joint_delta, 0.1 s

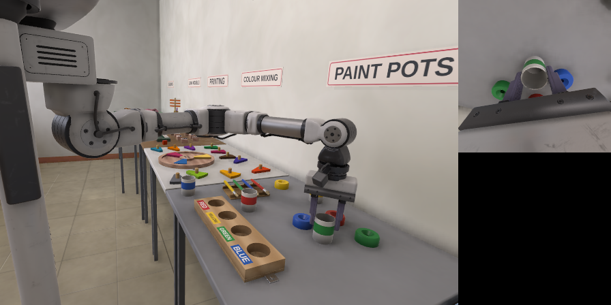R joints -6 91 89 91 89 91 74, 666 -355 830, 0 0 -100, -36 93 0, 46. Torso joints 559. Base. Camera 97 -594 1130, 67 70 -23, 73 -68 5

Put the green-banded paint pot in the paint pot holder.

R500505495500495505500497 B500500500
